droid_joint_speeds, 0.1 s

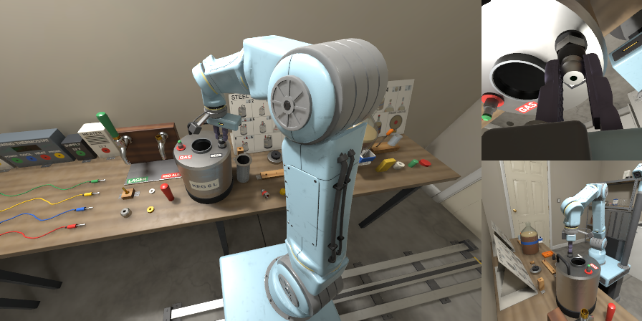R joints -17 14 4 98 -25 81 32, 483 156 268, 1 -1 -100, -55 -83 0, 18. Torso joints 396. Camera 19 169 633, 67 -13 -73, -19 -98 0

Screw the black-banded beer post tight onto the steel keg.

[-0.22, 0.01, -0.30, -0.02, 0.07, 0.03, 1.92, 0.99, 0.000]
